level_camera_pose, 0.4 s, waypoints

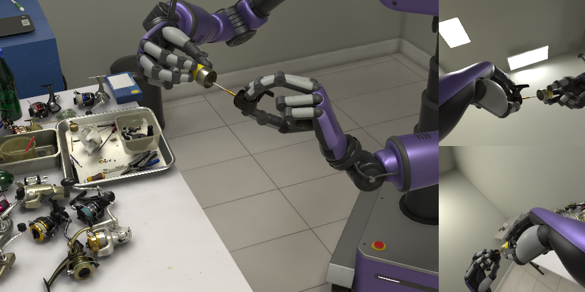R -87 734 1549, 70 13 -70, -70 -8 -71, 30, tips 26 52 217, 42 103 219, 11 114 218, -18 76 98, -39 73 89. L 53 769 1425, -99 -14 1, -14 99 2, 26, tips 26 -55 217, 42 -108 219, 11 -106 219, -17 -76 98, -40 -73 89. Camera 1063, -2 53 85, 100 4 0
R478684637570513430430492429030t500500500i500500500m500500500r500500500l500500500 L513692606401486501486599502026t500500500i500500500m500500500r500500500l500500500

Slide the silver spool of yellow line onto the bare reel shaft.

R483685632571512431431492428015t502527492i498491497m500482492r499500500l501500500 L513692606401485501485599502011t502470490i498509497m499517493r499501500l501500500
